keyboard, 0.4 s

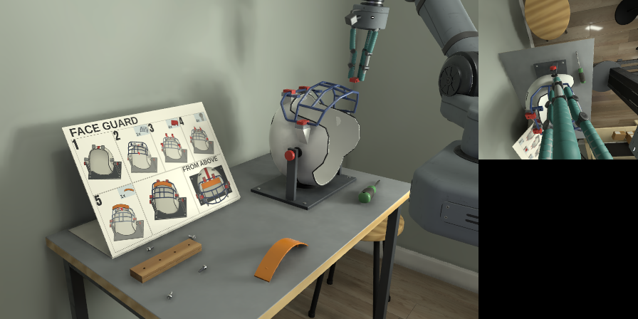R 361 138 1241, -8 99 8, 99 9 -11, 24. Camera 472, 0 31 95, 100 0 0

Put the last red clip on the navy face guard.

> d1 f62 k1 e2 x5
